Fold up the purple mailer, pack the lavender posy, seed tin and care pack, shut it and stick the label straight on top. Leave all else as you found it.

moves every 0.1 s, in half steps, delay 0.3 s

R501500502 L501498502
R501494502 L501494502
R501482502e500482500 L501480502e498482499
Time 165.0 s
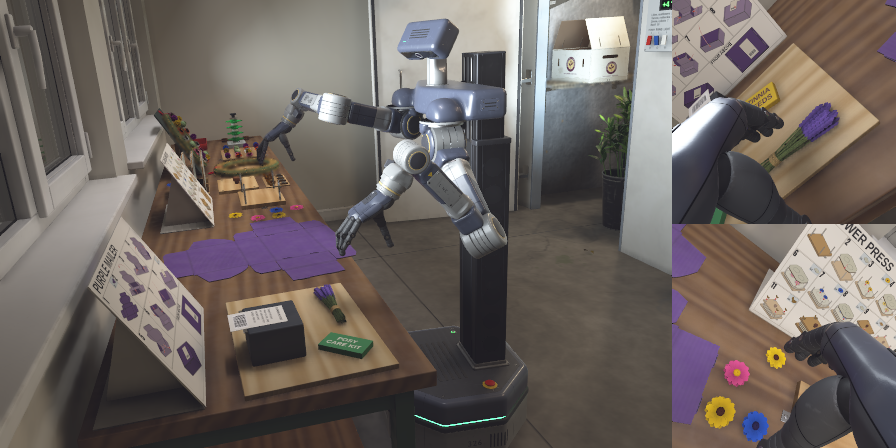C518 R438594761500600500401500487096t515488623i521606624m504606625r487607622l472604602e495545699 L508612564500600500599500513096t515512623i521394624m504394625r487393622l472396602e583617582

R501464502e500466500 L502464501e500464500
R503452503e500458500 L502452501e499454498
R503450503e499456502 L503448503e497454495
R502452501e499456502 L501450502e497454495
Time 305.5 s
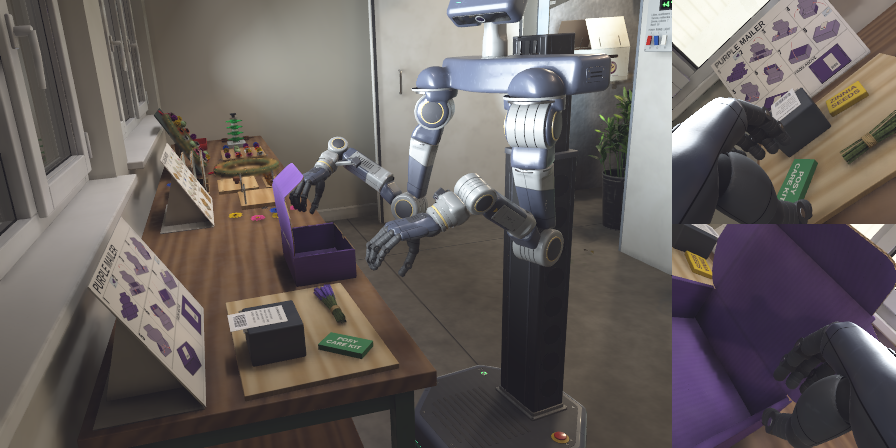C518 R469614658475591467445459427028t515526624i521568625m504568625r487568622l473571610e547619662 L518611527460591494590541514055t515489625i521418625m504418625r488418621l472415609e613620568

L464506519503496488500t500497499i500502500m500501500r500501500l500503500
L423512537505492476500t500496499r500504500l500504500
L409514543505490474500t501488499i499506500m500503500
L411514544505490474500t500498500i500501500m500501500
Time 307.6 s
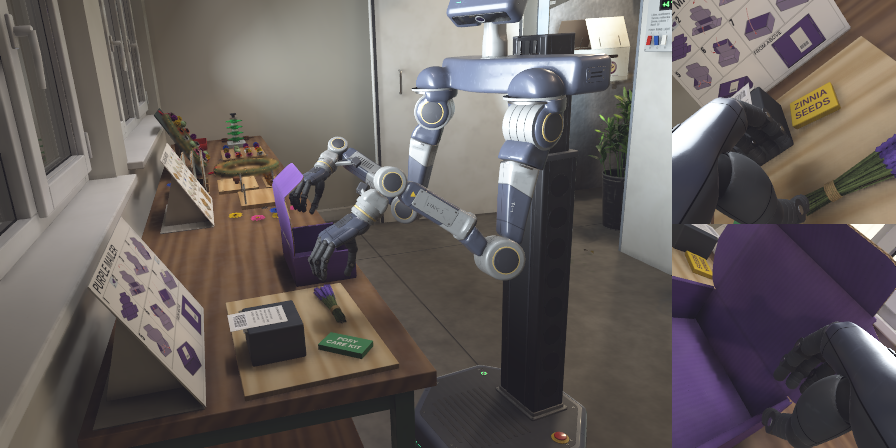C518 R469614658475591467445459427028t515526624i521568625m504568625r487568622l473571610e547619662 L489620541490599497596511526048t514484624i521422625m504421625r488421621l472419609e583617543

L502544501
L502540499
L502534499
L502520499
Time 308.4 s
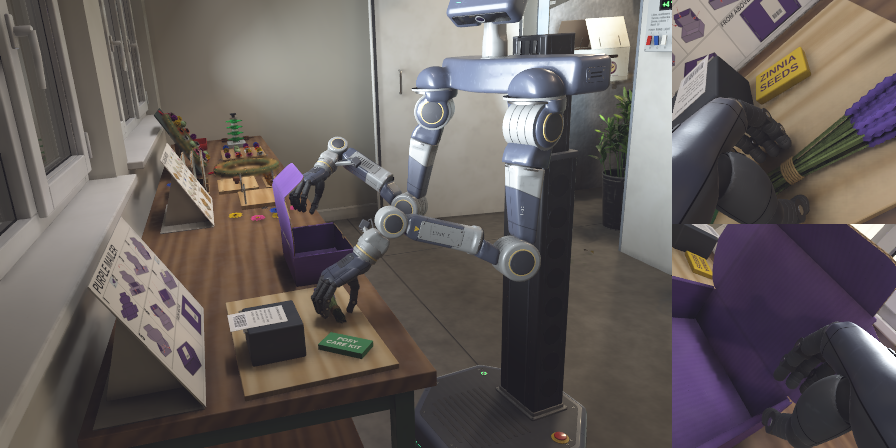C518 R469614658475591467445459427028t515526624i521568625m504568625r487568622l473571610e547619662 L489641541490599497596511525048t515484624i521422625m504421625r488421621l472419609e593620549

hold
L502498501
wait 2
Lt500495500i500505500m500505500r500505500l500507500
hold
Ll500507500
Lt500495499i500504500m500504500r500504500l500506500
Lt500495499i500504500m500504500r500504500l500506500
Lt500496500i500504500m500504500r500504500l500505500
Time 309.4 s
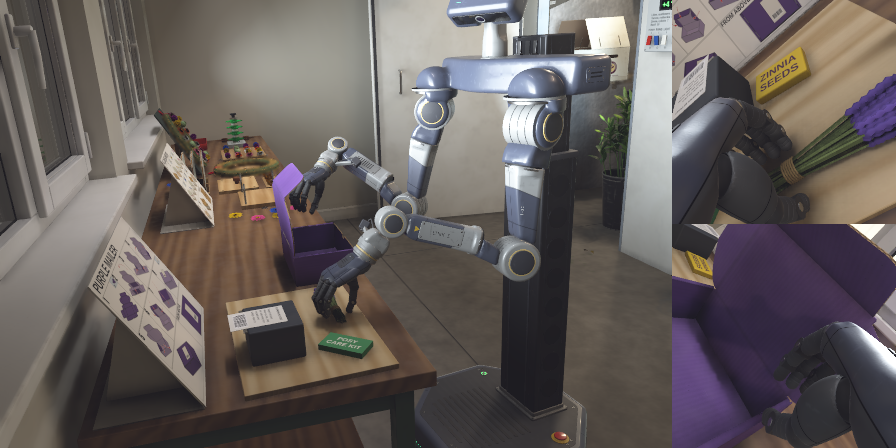C518 R469614658475591467445459427028t515526624i521568625m504568625r487568622l473571610e547619662 L489641541490599497596511525040t515481625i521426625m504426625r488426621l472425609e593620549

Lt500497500i500504500m500504500r500504500l500505500
Lt500497500i500504500m500504500r500504500l500505500
Lt500496500i500504500m500504500r500504500l500505500
Li500504500m500504500r500504500l500505500
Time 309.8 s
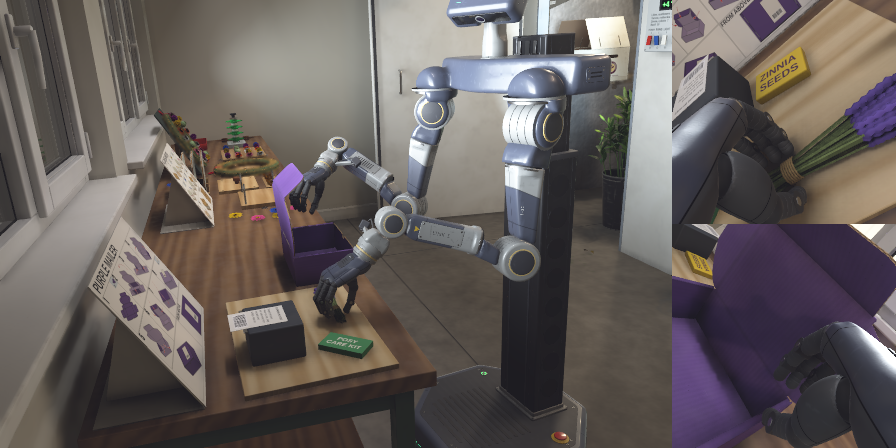C518 R469614658475591467445459427028t515526624i521568625m504568625r487568622l473571610e547619662 L489641541490599497596511525031t515476624i521430625m504430625r488430621l472432609e593620549

Lt500496500i500504500m500504500r500504500l500504500
Lt500496500i500504500m500504500r500504500l500504500
Lt500501500i500504500m500504500r500504500l500504500
Lt500499500i500501500m499500500r500505500l500499500
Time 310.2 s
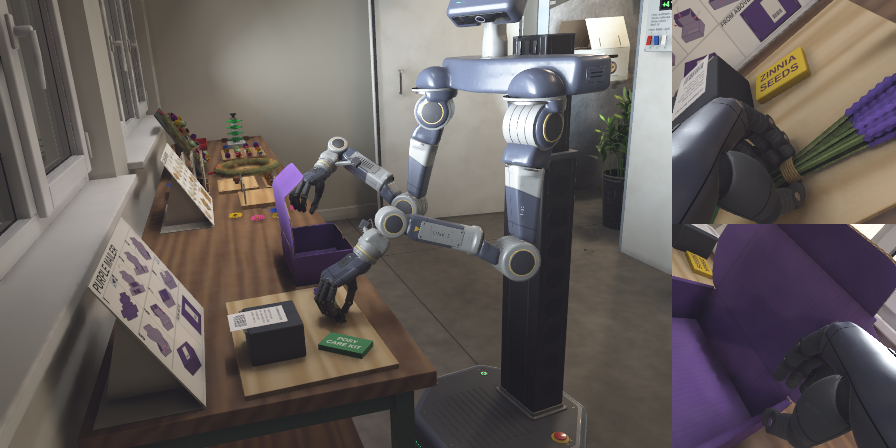C518 R469614658475591467445459427028t515526624i521568625m504568625r487568622l473571610e547619662 L489641541490599497596511525023t515472624i521435625m504434625r488434621l472438609e593620549

Lt500493498i500502499r499500500
Lt500488497i500502499m500501499r499500500
Li500503499r500501500
Lt500491498i500505499l500501500
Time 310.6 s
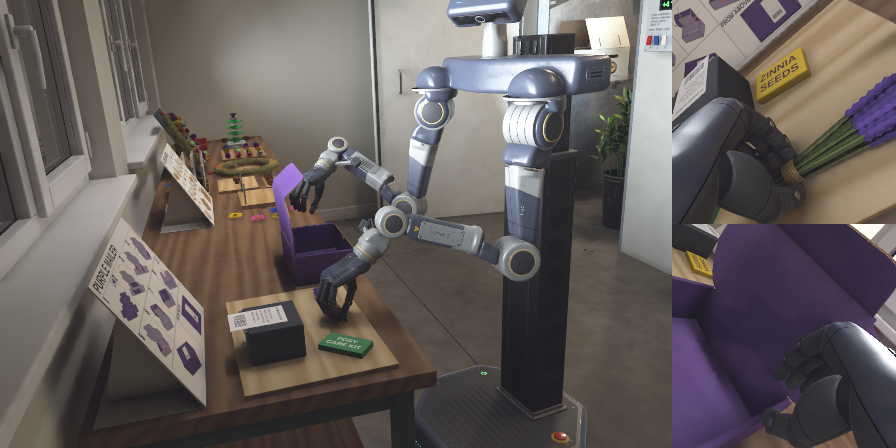C518 R469614658475591467445459427028t515526624i521568625m504568625r487568622l473571610e547619662 L489641541490599497596511525020t515473625i521438625m504438625r488439622l472442609e593620549

Lt500492498r501502499
Lr500503499
hold
L502484501
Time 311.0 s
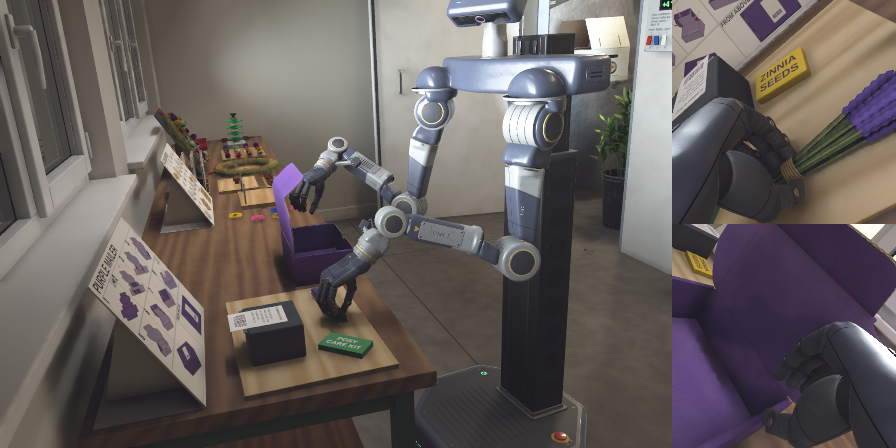C518 R469614658475591467445459427028t515526624i521568625m504568625r487568622l473571610e547619662 L489641541490599497596511525018t516470624i521437625m504437625r487438622l472440609e593620549

L502458501
L502432501
L502410499
L503406511500502500500
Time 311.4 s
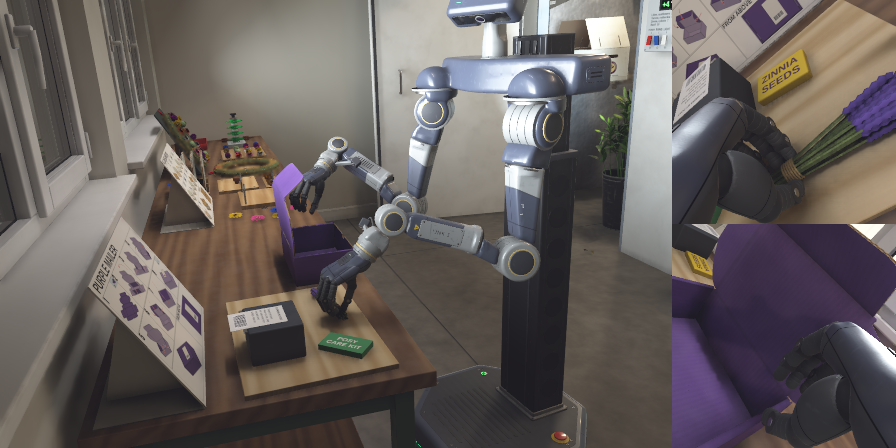C518 R469614658475591467445459427028t515526624i521568625m504568625r487568622l473571610e547619662 L489637542490599497596511525018t516470624i521437626m504437625r487439622l472440609e591620548

L507416535499502502500
L512440560498502506500
L516470583499504510500
L515492596499506510500
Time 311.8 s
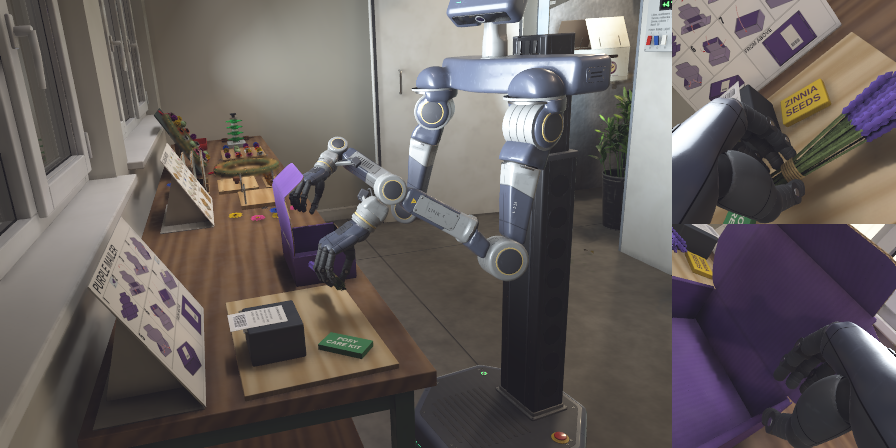C518 R469614658475591467445459427028t515526624i521568625m504568625r487568622l473571610e547619662 L489618545489599497596512524018t516470624i521437626m504437625r487439622l472440609e582617544

L510500598497504510500
L500502596498504508500e491498510
L493504593500504508500e478494506
L484504589500504508500
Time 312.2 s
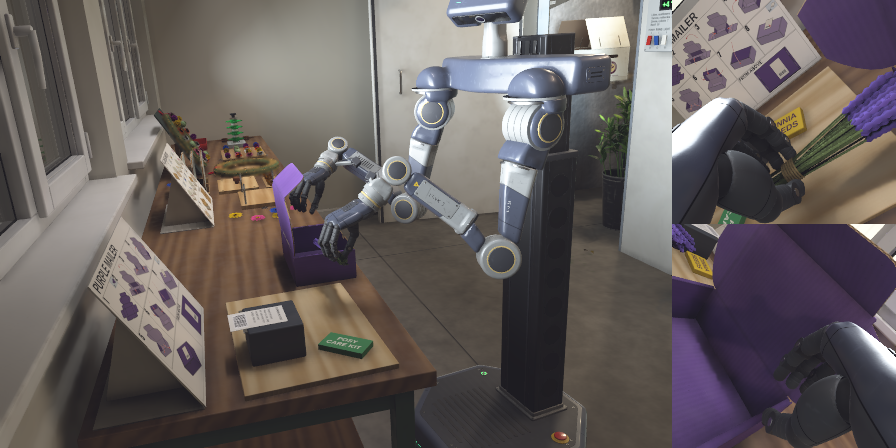C518 R469614658475591467445459427028t515526624i521568625m504568625r487568622l473571610e547619662 L492614562482598496596518521018t516470624i521437625m504437625r487439622l472440609e583617547

L476506587500504508500
L470506585500504506500
L469506583500504506500
L467506580498502506500t499492498r501502499
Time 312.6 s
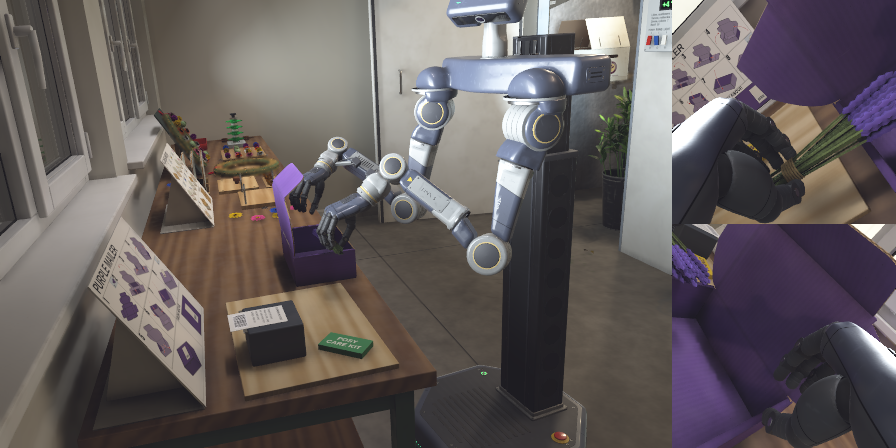C518 R469614658475591467445459427028t515526624i521568625m504568625r487568622l473571610e547619662 L488615585475597496595525518018t516470624i521437625m504437625r487439622l472440609e576616550

L467508580498502506500
L467508580500504508500
L467508580500504508500
L476504562
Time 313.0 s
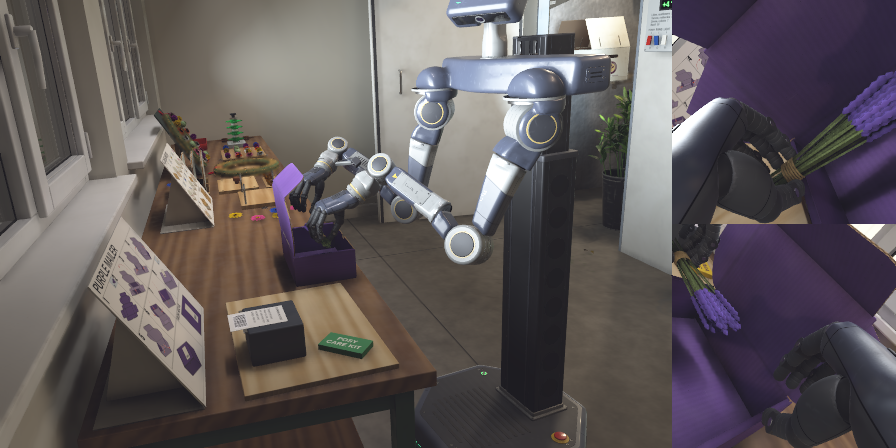C518 R469614658475591467445459427028t515526624i521568625m504568625r487568622l473571610e547619662 L481617601472596495595528516018t516470624i521437625m504437625r488439622l472440609e568612554

L490500528
hold
hold
hold
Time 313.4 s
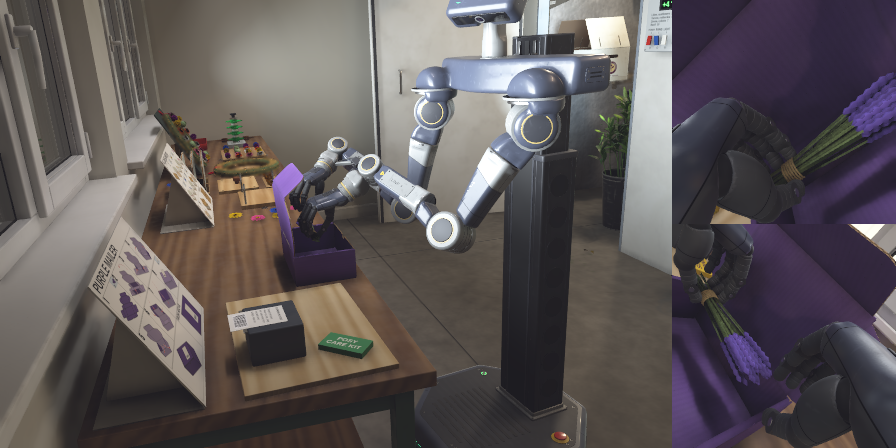C518 R469614658475591467445459427028t515526624i521568625m504568625r487568622l473571610e547619662 L474618617468595495594532514018t516470624i521437625m504437625r488439621l472440609e559607562

hold
L492528498
L481556495
L479564492
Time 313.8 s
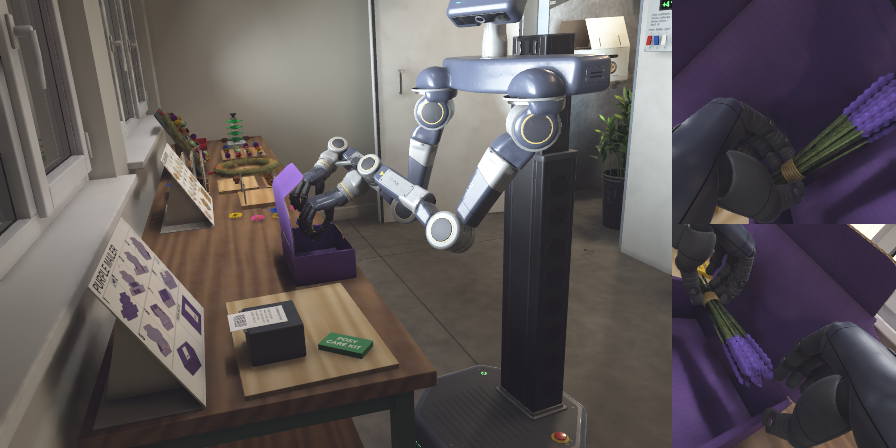C518 R469614658475591467445459427028t515526624i521568625m504568625r487568622l473571610e547619662 L474618616468595495594532514018t516470624i521437625m504437625r488439621l472440609e559607562

L481562493
L487560494e504502495
L492556498e503502497
L497544497e502502499
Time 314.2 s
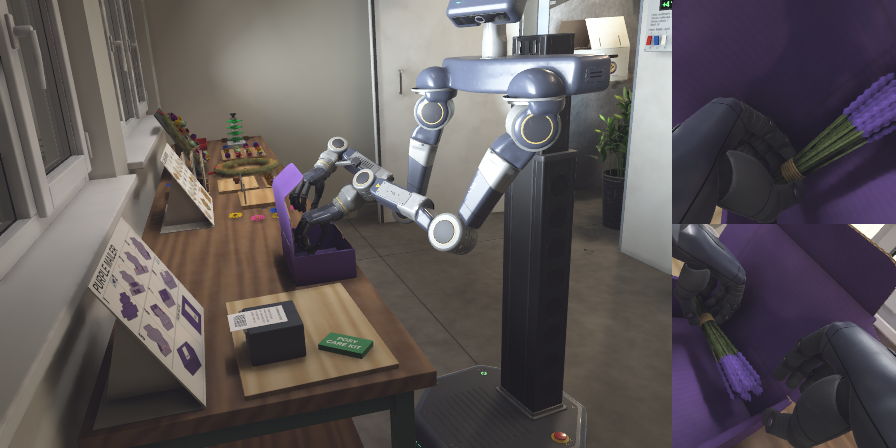C518 R469614658475591467445459427028t515526624i521568625m504568625r487568622l473571610e547619662 L470630616468595495594532514018t516470624i521437625m504437625r488439621l472440609e561608562

L500530500
L501514498
hold
hold
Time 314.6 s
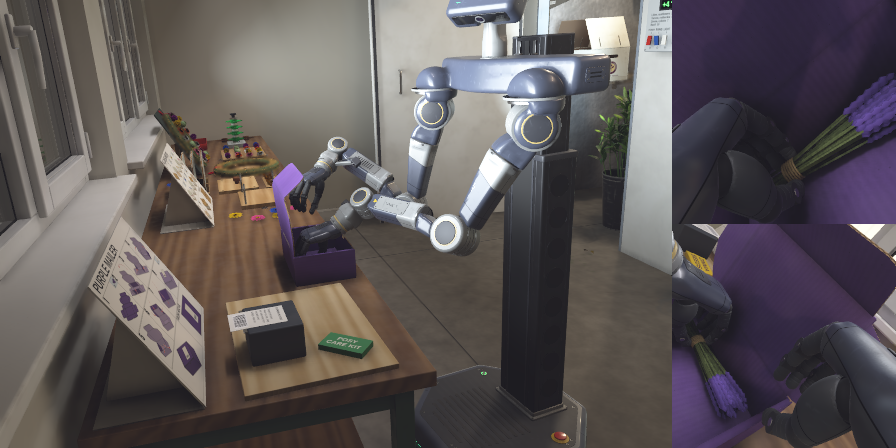C518 R469614658475591467445459427028t515526624i521568625m504568625r487568622l473571610e547619662 L468642615468595495594532514018t516470624i521437625m504437625r488439621l472440609e562608561

L502500499t499496499i500503499m500501500r500501500
L504498499t500501500i500501500m500501500r500501500
L506496500t500502500i500499500m500498500r500498500l500498500
L506492500t500503500i500497500m500497500r500497500l500497500
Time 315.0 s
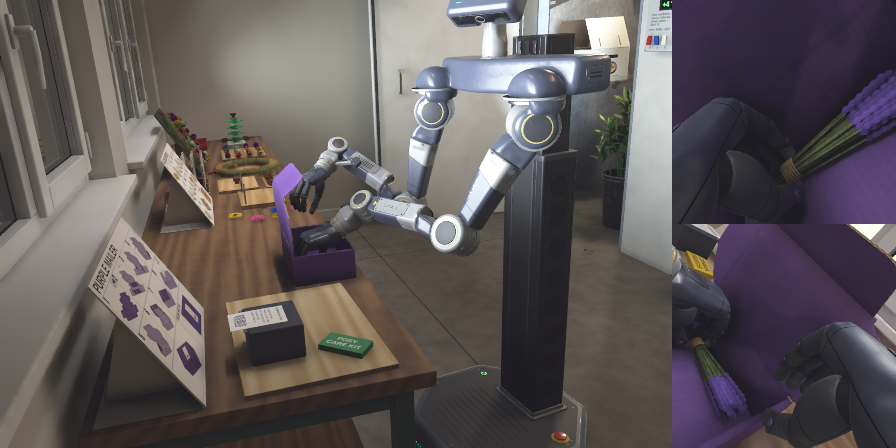C518 R469614658475591467445459427028t515526624i521568625m504568625r487568622l473571610e547619662 L468642615468595495594532514018t516470624i521437625m504437625r488439621l472440609e562608561

L504484499t500503500i500496500m500495500r500495500l500495500
L504470499t500507500i500492500m500493500r500491500l500490500
L516438502t499505500m500494500r500492500l500489500
L529410506l500491500
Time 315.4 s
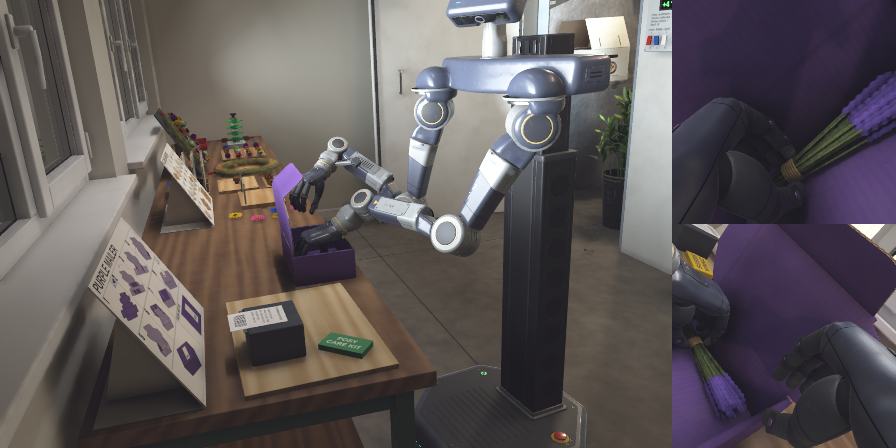C518 R469614658476591467445459427028t515526624i521568625m504568625r487568622l473571610e547619662 L469641615468595495594532514023t516473624i521434626m504435625r488436622l472438609e562609561

L537400500m500498500
L541406487501500498500
L541436451502500494500
L542470418500502492500
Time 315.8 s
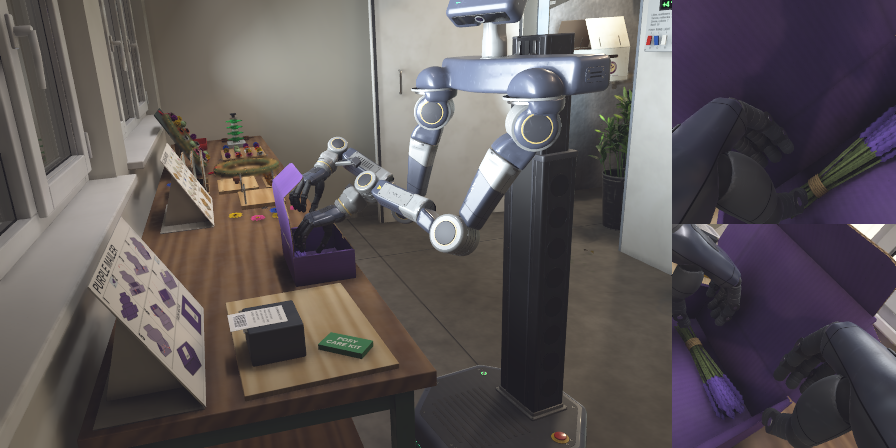C518 R469614658475591467445459427028t515526624i521568625m504568625r487568622l473571610e547619662 L473627616468595495594532514035t515478624i521427626m504428625r488428622l472426609e561608561

L542488400501502490500
L541492397501502488500e549524458
L539494397501502488500e548520463
L533496397501504490500e545516471
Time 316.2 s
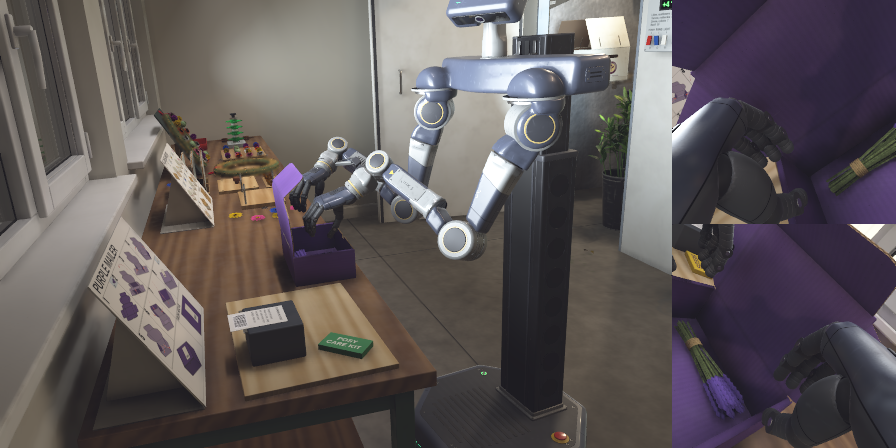C518 R469614658476591467445459427028t515526624i521568625m504568625r487568622l473571610e547619662 L482615603472596496595528513036t515478624i521427626m504428625r488427622l472426609e565611557

L514498396501502488500
L491500398501502488500
L460502406501502488500
L434504415499502489500
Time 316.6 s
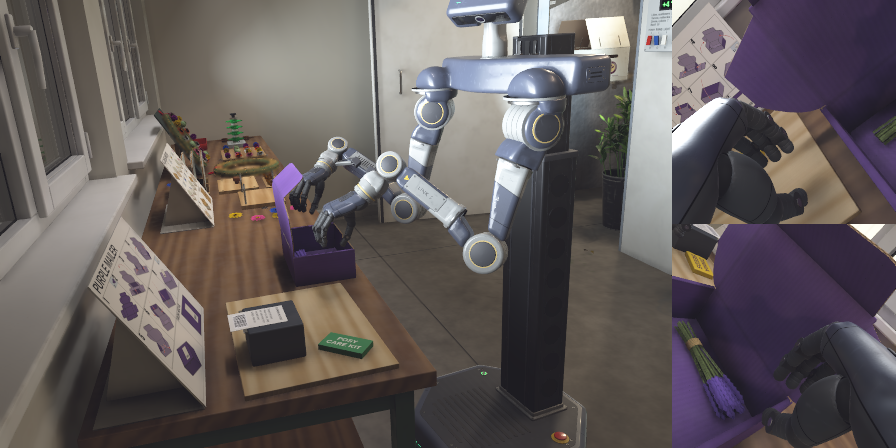C518 R469614658475591467445459427028t515526624i521568625m504568625r487568622l473571610e547619662 L489614578482598498598519512036t515478624i521427626m504428625r488427622l472426609e577616548

L421506424499502489500
L417506431501502490500
L417506433502502492500
L415506433502502494500
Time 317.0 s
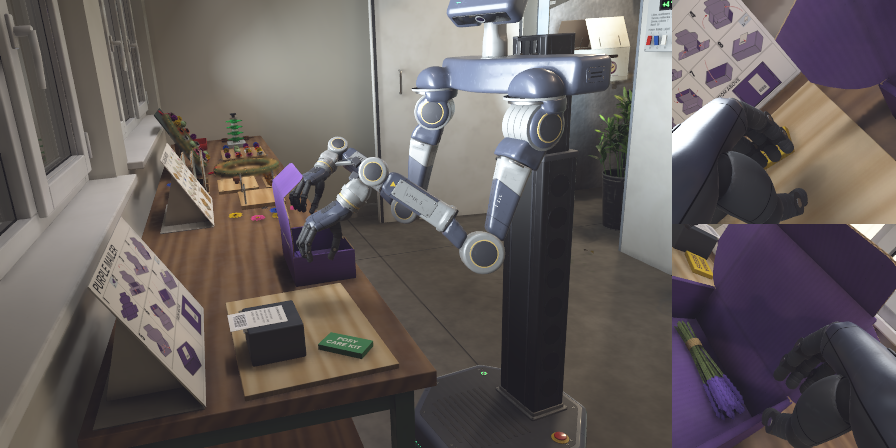C518 R469614658475591467445459427028t515526624i521568625m504568625r487568622l473571610e547619662 L479615561489599499599511510036t515478624i521427626m504428625r488427622l472426609e572613543

L415506433500502492500
L422504439500502492500
L452502464
L486500490
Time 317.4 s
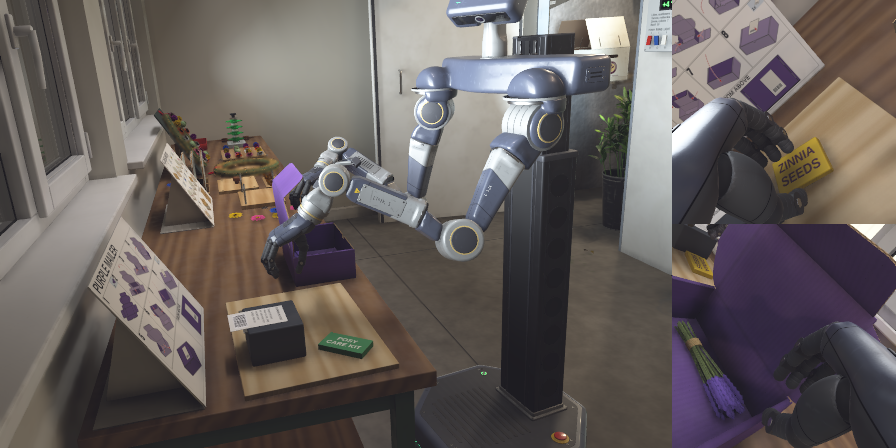C518 R469614658475591467445459427028t515526624i521568625m504568625r487568622l473571610e547619662 L460617546497600500600503508036t515478624i521427626m504428625r488427622l472426609e559602537

L502498501
hold
L502502501t500504500i500497500m500496500r500496500l500496500
L500516500t500513500i500488500m500488500r500487500l500487500
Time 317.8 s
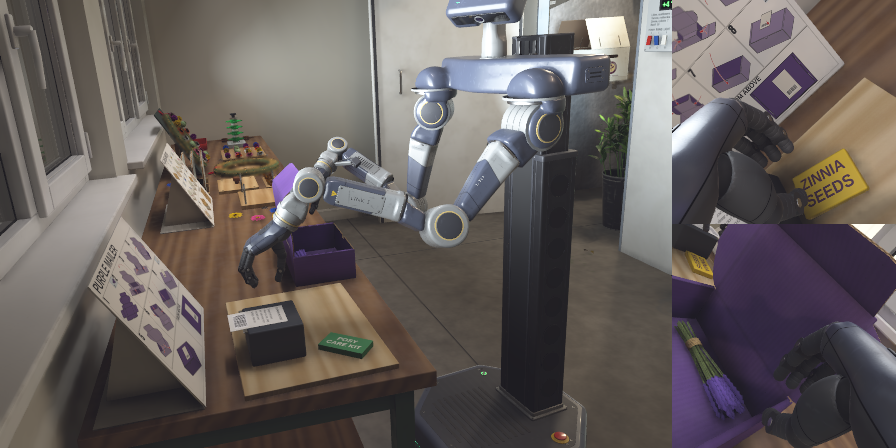C518 R469614658475591467445459427028t515526624i521568625m504568625r487568622l473571610e547619662 L451618539500600501600500507036t515478624i521427626m504428625r488427622l472426609e550593535

L502528501t500518500i500483500m500483500r500485500l500484499
L502534501r500486500
L502532501
L502532501
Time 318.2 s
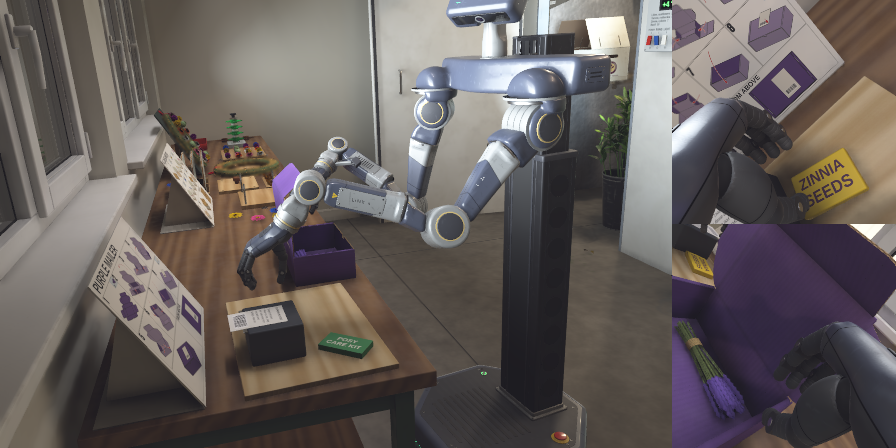C518 R469614658475591467445459427028t515526624i521568625m504568625r487568622l473571610e547619662 L451621539500600500600500507057t515489624i521417626m504417625r488416622l472414609e551595535

L504534501l500499500
L502532501
L502530501
L502526501
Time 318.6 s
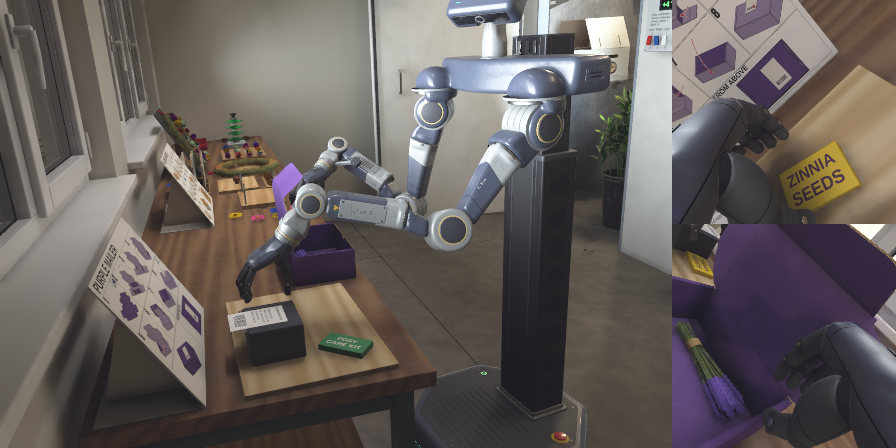C518 R469614658475591467445459427028t515526624i521568625m504568625r487568622l473571610e547619662 L451628539500600500600500507072t515497624i521410626m504410625r488409622l472409608e552596536

L502522501
L502518499
L502518499e502500494
L502518501
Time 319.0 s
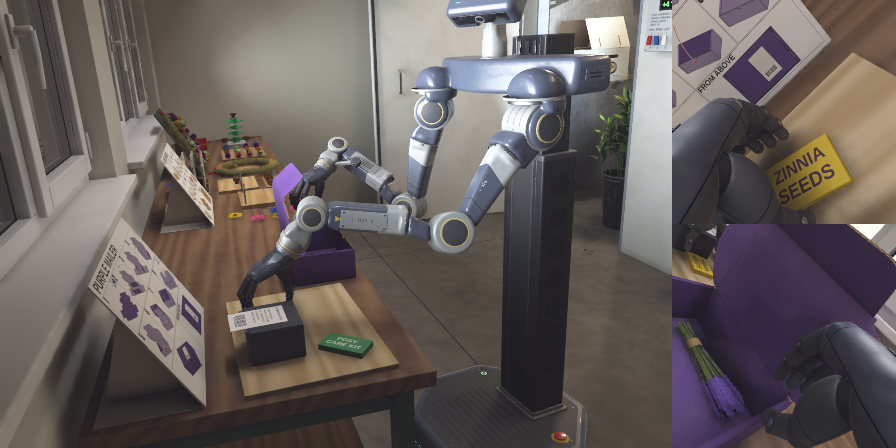C518 R469614658475591467445459427028t515526624i521568625m504568625r487568622l473571610e547619662 L451634539500600500600500507072t515497624i521410626m504410625r488409622l472408608e554598537

L502516499
L504518499
L502516501
L502508501
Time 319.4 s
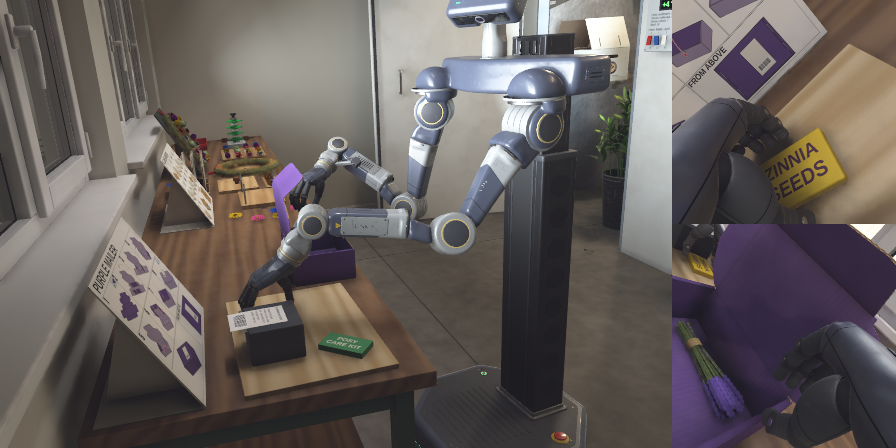C518 R469614658475591467445459427028t515526624i521568625m504568625r487568622l473571610e547619662 L451639539500600500600500507072t515497624i521410626m504410625r488409622l472408608e554599537

hold
hold
hold
Lt500495500i500503500m500504500r500504500l500507501
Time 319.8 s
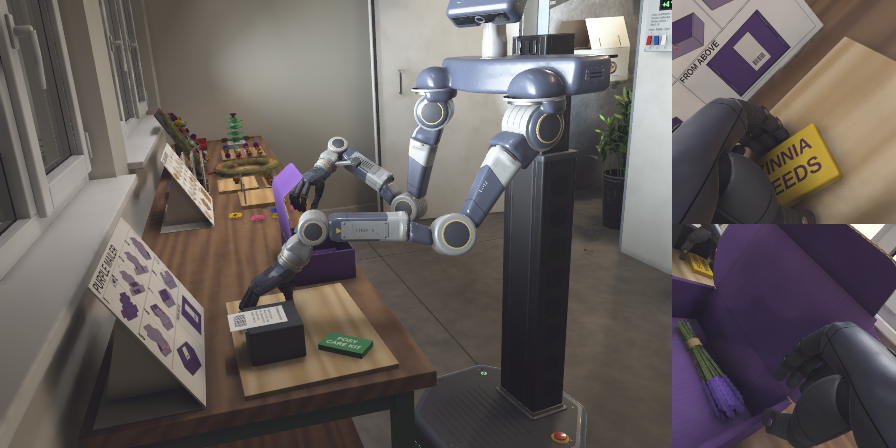C518 R469614658475591467445459427028t515526624i521568625m504568625r487568622l473571610e547619662 L451641539500600500600500507072t515497624i521410626m504410625r488409622l472408608e555599537

L502500501t500494500i500504500m500505500l500508501
Lt500494500m500505500r500504500l500507501
Lt500495500i500504500m500505500r500505500l500506500
Lt500495500i500504500m500505500l500505500
Lt500495500i500504500m500505500r500505500l500504500
Lt500496500i500504500m500505500r500505500l500505500
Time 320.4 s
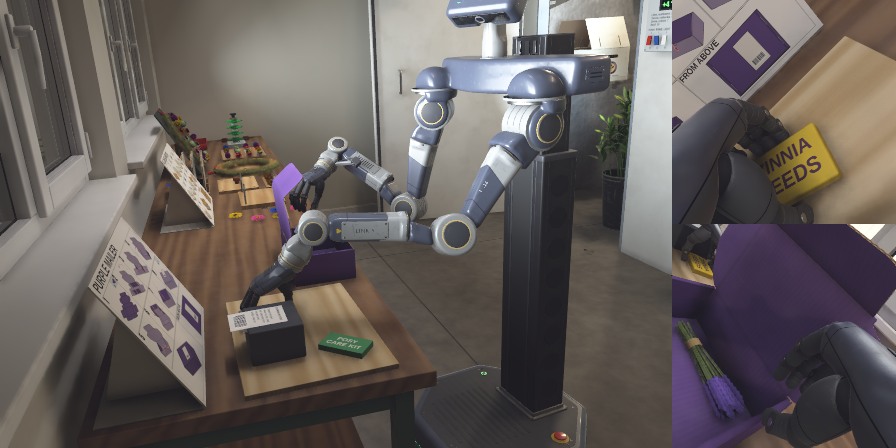C518 R469614658475591467445459427028t515526624i521568625m504568625r487568622l473571610e547619662 L451642539500600500600500507063t515492624i521413626m504415625r488413622l472416609e555599537

Lt500501500i500505500m500499500r500505500l500505500
Lm500499500r500505500l500505500
Lt500495500i500500499m500501500r500500499l500498500
Lt500488500i500501500m500503500r500500499l500496500
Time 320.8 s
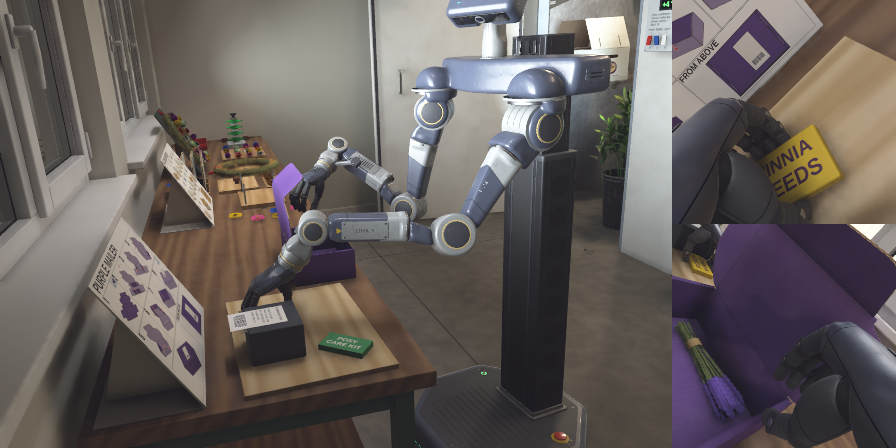C518 R469614658475591467445459427028t515526624i521568625m504568625r487568622l473571610e547619662 L451642539500600500600500507055t515489624i521418626m504419625r488419622l473423609e555599537

Lt501484499i500503500m500504500
Lt500487499i500505500r500501500
Li500507500m500505499l500501500
Li500507499
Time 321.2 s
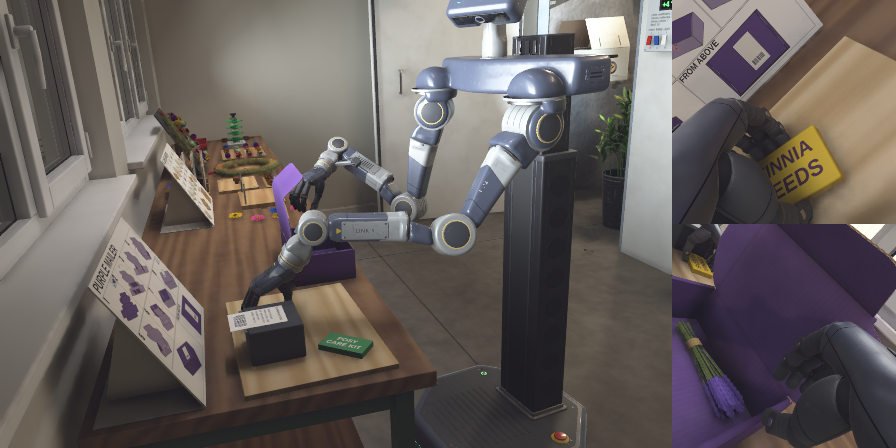C518 R469614658475591467445459427028t515526624i521568625m504568625r487568622l473571610e547619662 L451642539500600500600500507055t515489624i521418625m504419625r488419621l473423609e555599537

hold
hold
L502468499
L502436499
L502410501
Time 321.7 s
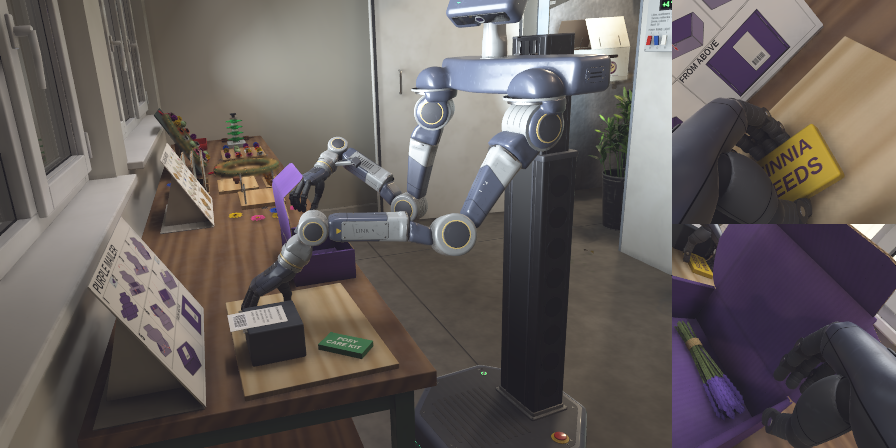C518 R469614658475591467445459427028t515526624i521568625m504568625r487568622l473571610e547619662 L451642539500600500600500507053t516487625i521419625m504419625r488419621l473423609e555599537

L505400504
L526410518
L549432534501498498500
L568462552501496498500
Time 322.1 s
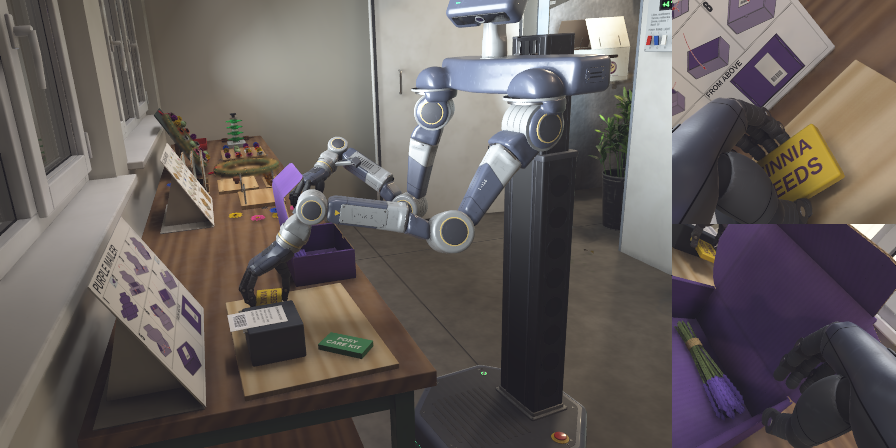C518 R469614658475591467445459427028t515526624i521568625m504568625r487568622l473571610e547619662 L451624540500600500600500507053t516487625i521419625m504419625r488419621l473423609e552596535

L580484562501496498500
L588498566499496498500
L587500568499496498500
L585500567501496496500
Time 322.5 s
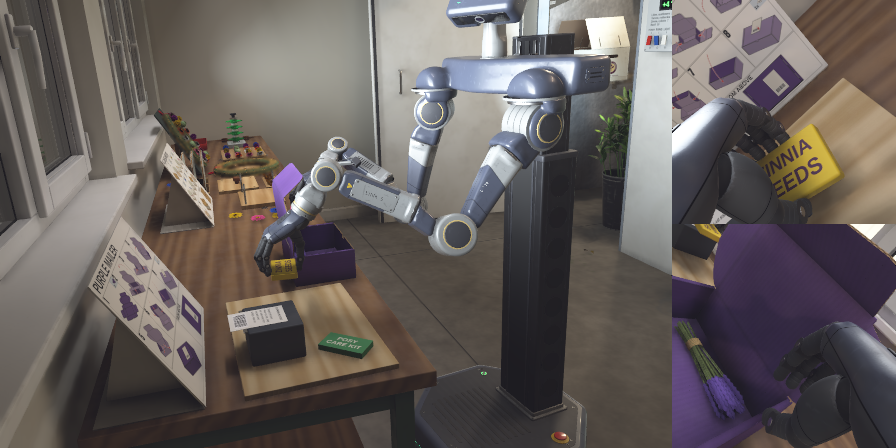C518 R469614658476591467445459427028t515526624i521568625m504568625r487568622l473571610e547619662 L463614548500600500600500509053t516487625i521419625m504419625r488419621l473423609e555599536

L582500571501496496500e530524519
L570500578501496496500
L553502585501496496500
L530506593501496498500
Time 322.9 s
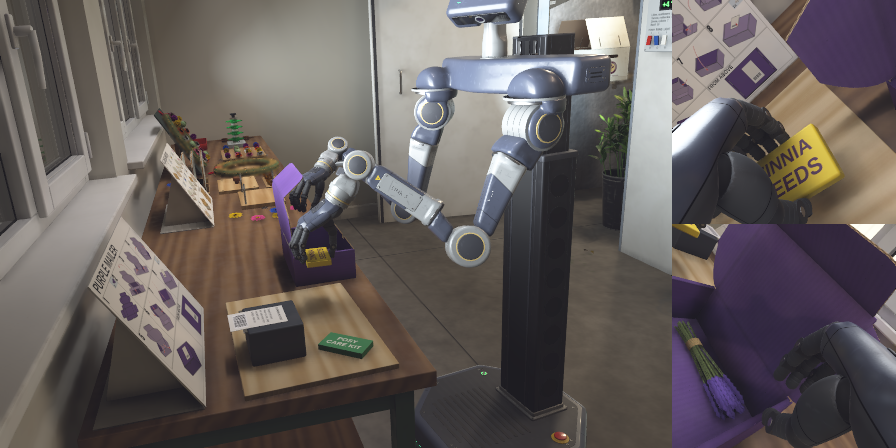C518 R469614658475591467445459427028t515526624i521568625m504568625r487568622l473571610e547619662 L481614563501600500599499513053t516487625i521419625m504419625r488419621l473423609e564608541

L509508596501496498500
L494510596501496496500t499488499
L484510593501496498500
L482510593501496498500
